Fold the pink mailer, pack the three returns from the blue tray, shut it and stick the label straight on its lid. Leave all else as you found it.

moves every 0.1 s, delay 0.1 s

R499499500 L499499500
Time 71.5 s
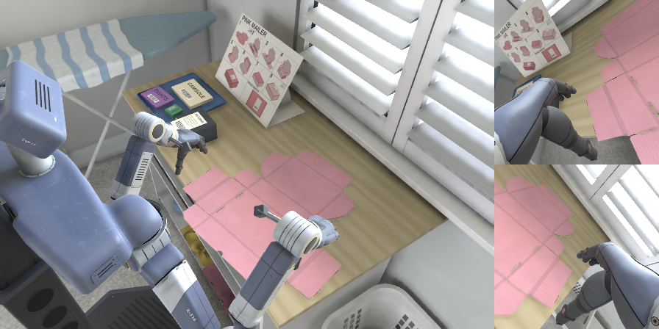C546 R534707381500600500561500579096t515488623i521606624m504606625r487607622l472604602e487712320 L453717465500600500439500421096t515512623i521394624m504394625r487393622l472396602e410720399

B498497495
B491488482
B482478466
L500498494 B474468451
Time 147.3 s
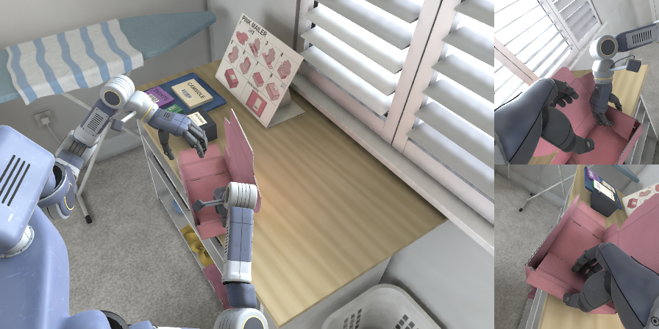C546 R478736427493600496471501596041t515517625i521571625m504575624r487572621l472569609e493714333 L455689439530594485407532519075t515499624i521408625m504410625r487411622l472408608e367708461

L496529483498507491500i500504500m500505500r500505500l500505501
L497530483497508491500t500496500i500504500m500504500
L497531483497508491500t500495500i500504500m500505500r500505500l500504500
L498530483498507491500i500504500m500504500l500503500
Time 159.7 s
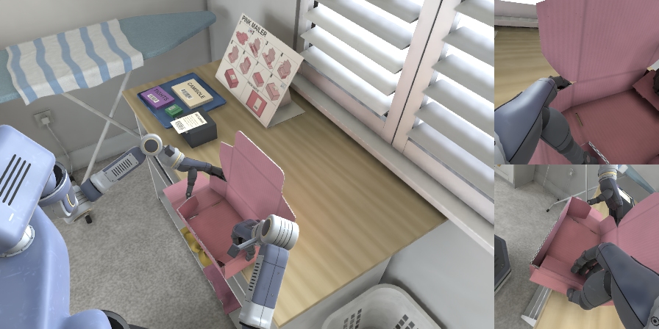C546 R494735395493600493450502586029t512527624i521567625m504573624r487572621l472569609e496719312 L467739450534571438412500452096t514526615i521380615m504379616r488378612l472384593e363735437

Rt501509498i500496499 Lt501503497i500498499m500499499
Rt501508498i500497499m500501500 Lt501502498l500498498
Rt501506499i500498500r500499500
hold
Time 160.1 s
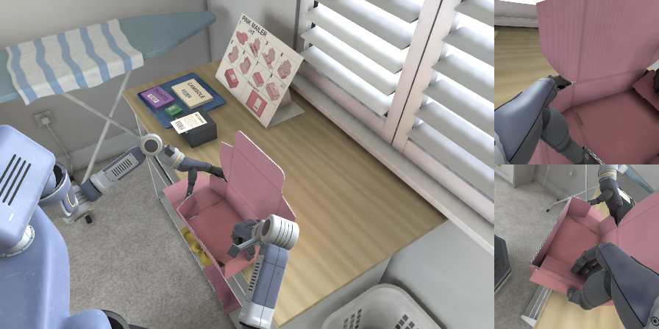C546 R494735395493600494450502586029t512526624i521568625m504574625r487572621l472569609e496719312 L467739450534571438412500452096t514531611i521378614m504378615r488377611l471381590e363735437

Ri500497499 L499499499
R499502499t501506499i500498499 L493501507t501500500
R499506499t501505499m500501500 L485503517501499498500i500503502m500502501r500502501l500502502
R499508499t501506499i500497500 L484504519502498498500i500502501m500501500r500505504l501504504
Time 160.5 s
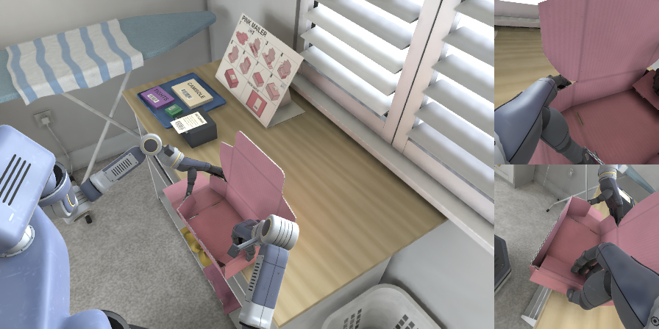C546 R494736395493600494450502587030t512526624i521568625m504574625r487572621l472569609e496719312 L465739453535571438413500451096t515531611i521378614m504378615r488377611l471381590e362736436

R499510499t501509498i500496499m500499500r500498500 L489505514501498498500t500491505i500507503m500504501r500506505l501505505
R500510499t502513497i500495499 L495505508501498499500t501480510i500511505m500506502
R500509499m500498500 L498503502501498499500t500499501i500503502m500503503r500505503l500504503
Rt502514497 L496502498t500500501i500499501m500502503r500505502l500504503
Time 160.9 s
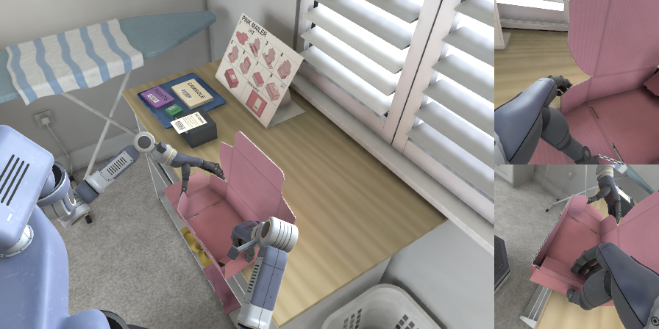C546 R494737395493600495450501587029t512526624i522567624m504574625r487572621l472569609e495720312 L461741459539571441414504449096t515518618i521387618m504383617r488383616l472386595e361737433

Rt504514497 L492502495500498500500t500498502i500499501m500503504r500505503l500504503
Rr500499500 L491502493500498500500t500493504i500502502m500504503r500504502l500504503
Rt503513497i499496500 L493500494500498499500t500496502i500504503m500505503r500504503l500504503
Rt503513497 L496499496i500501501m500505503r500504502l500504503
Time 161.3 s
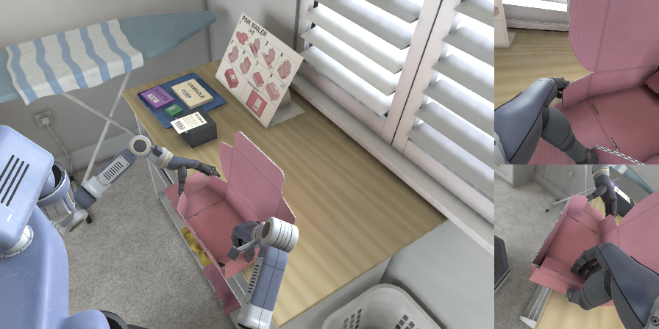C546 R494737395493600495450501587029t513526624i522567624m504573625r487572621l472569609e495720312 L458742457541571442416505446096t515517620i521386619m504386621r488389619l472392599e360740427

L498499497499499499500t500497502i500499499m500505503r500504502l500504502
Rt503512497 L499499498497500499500m500505503r500504501l500503502
Rt503511498i499496500 L500499497497500498500t500496502m500505501r500504501l500503502e498500500
Rt503510498i499497499m500501500 L501499497497500498500t500495502m500505501r500504500l500501501e498500498
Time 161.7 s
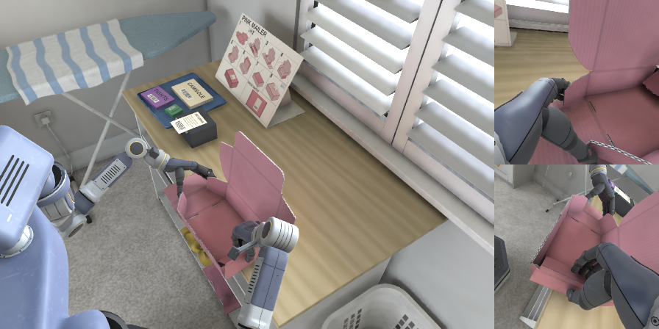C546 R494737395493600495450501586029t513526624i521567625m504573625r487572621l472569609e496720312 L457742456543568441416505445096t515515622i521385619m504393625r488394621l472396602e359741426

L501499496497500498500t500495502m500505500r500504500l500502501
L502500494497500499500m500501500r499504500l500503502
Rt503512497i500496500m500499500 L504500491t500497501r499504500l500501501
Rt503516496i500494499m500498500 L507500489t500495501r500504500l500503502
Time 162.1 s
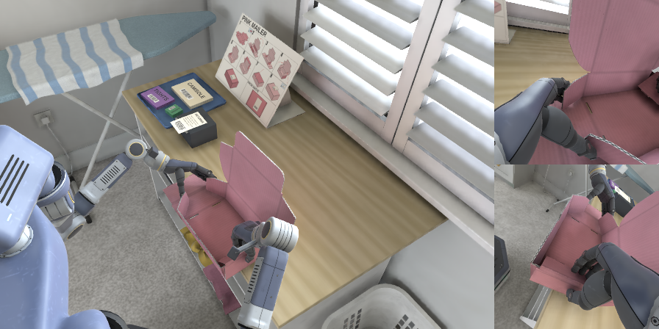C546 R494737395493600495450501586030t513526624i521568624m504574625r487572621l472569609e495720312 L458742454544565438417504445096t514510624i521385619m504396625r487399622l472399604e360741424

Rt503517496i500493499 L508500488500501499500t501491502i500504502m500504501r500496500l500498499
L510499484t501474503i500513504m501511501
Rt503516496 L513499479t501469503i500515505m501511501
Ri499494499 L516500475t501478501m500508500
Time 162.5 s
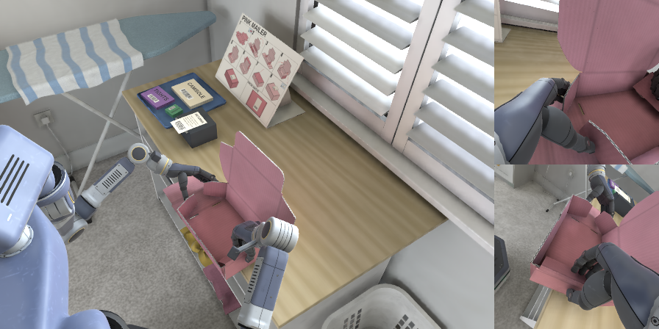C546 R494737395493600494450501586029t513526624i521567625m504574625r487572621l472569609e495720312 L462741448545564438417505445081t514493627i520391621m504402626r487397622l472398604e362743421

L519501471t502487499i501511504m500505500r500503500l500502501e506505494
Rt502515496 L520500471t502490496i501516504m500507499r500507500l500505503e506504495
Rt502514497 L518500473t501492496i501520502e507504494
Ri500495499 L506499490t500502499i501512501m500502500
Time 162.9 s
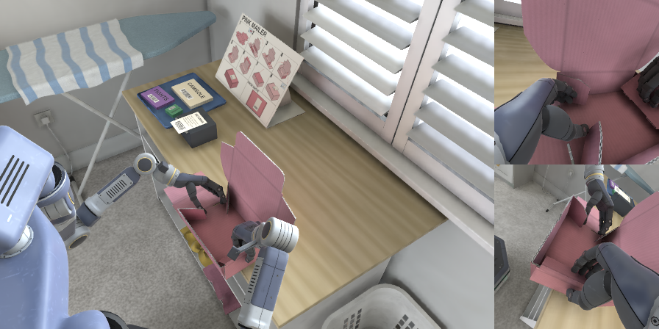C546 R494737395493600495450501586029t513527624i521568625m504574625r487572621l472569609e495720312 L470741436544564438416505445046t516471625i520410626m504411625r487401622l472401605e365745418

L491499513t500513502i500501500m500497501
L482499526t500519502i500493500m500495501
L480498528t500518501i500492500m500494500
L478496532t500514499i500493499
